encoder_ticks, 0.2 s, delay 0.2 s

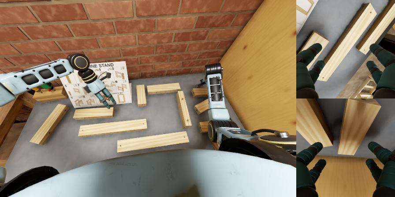R joints 18 18 10 85 -9 -94 -24, 491 -486 868, 9 -42 -90, 99 15 3, 79, tips 18 -48 131, 19 47 131, -19 48 131, -19 -47 131. L joints 86 49 -99 96 109 -81 81, 423 173 966, -32 -23 -92, -73 -56 40, 84, tips 19 50 131, 19 -50 131, -19 -49 131, -19 50 131. Torso joints 765. Base. Camera 121 -9 1449, 51 -7 -86, -13 -99 0
2249,2251,2163,3012,1942,980,1774,79,18,-48,131,19,47,131,-19,48,131,-19,-47,131,3023,2609,922,3144,3290,1122,2972,84,19,50,131,19,-50,131,-19,-49,131,-19,50,131,765,0,0,2048

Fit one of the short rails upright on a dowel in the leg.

2387,2228,2140,2739,1876,1051,1911,80,18,-48,131,19,48,131,-19,49,131,-19,-48,131,3023,2610,922,3146,3290,1122,2972,84,19,50,131,19,-50,131,-19,-50,131,-19,50,131,765,0,0,2048
